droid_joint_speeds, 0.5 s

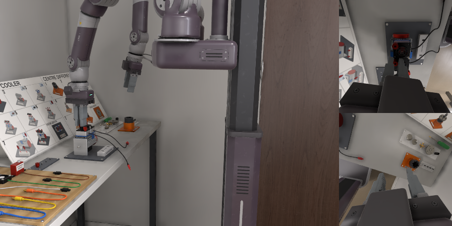R joints 23 5 63 108 4 -12 -58, 322 -305 984, 24 -12 -96, 48 -85 22, 52. L joints -30 59 30 67 1 24 -75, 440 -36 879, 0 -1 -100, -97 26 0, 12. Torso joints 861. Base. Camera -41 1166 1159, 12 -97 -19, -99 -12 1

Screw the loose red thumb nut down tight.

[0.00, 0.00, 0.00, 0.00, 0.00, 0.00, 0.00, 0.45, 0.00, 0.00, 0.00, -0.01, 0.02, 0.00, -1.98, 0.93, 0.000, 0.000, 0.000, 0.000]
